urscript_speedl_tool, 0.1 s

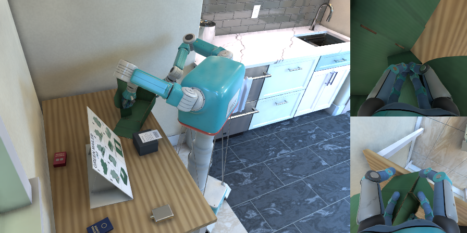R -49 992 1524, -54 83 11, -6 10 -99, 68, tips 0 -43 123, 37 0 123, 0 38 123, -38 0 123. L -244 985 1331, -31 95 -5, -40 -18 -90, 3, tips 0 8 125, 2 0 121, 0 -8 124, -5 0 126. Base. Camera 1870, 4 62 79, 100 -7 0

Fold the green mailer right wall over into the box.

speedl(in_tool([-0.036, 0.004, 0.023, -0.31, -0.16, -0.49]), a=5) # right
rq_move(55) # right
set_thumb([0.000, 0.000, 0.000]) # right
set_index([0.000, 0.000, 0.000]) # right
set_middle([0.000, 0.035, -0.001]) # right
set_ring([-0.036, 0.000, -0.012]) # right
speedl(in_tool([0.000, 0.000, 0.000, 0.00, 0.00, 0.00]), a=5) # left
rq_move(255) # left
set_thumb([0.000, 0.000, 0.000]) # left
set_index([0.000, 0.000, 0.000]) # left
set_middle([0.000, 0.000, 0.000]) # left
set_ring([0.000, 0.000, 0.000]) # left
set_base([0.000, 0.000, 0.00])
